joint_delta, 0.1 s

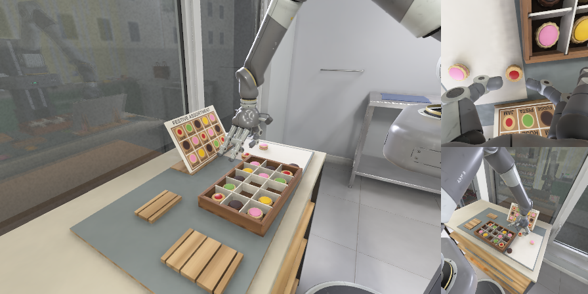R joints -19 46 -19 104 14 40 -115, 601 36 52, 0 0 -100, 1 100 0, 42, tips 0 -34 158, 30 125 157, 0 31 160, -30 123 158. Torso joints 881. Base. Camera 123 677 414, 64 -65 -41, -72 -69 -1

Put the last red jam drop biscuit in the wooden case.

R504511507500507487502499t500501500i500501500m500500500r500502498 B500500500
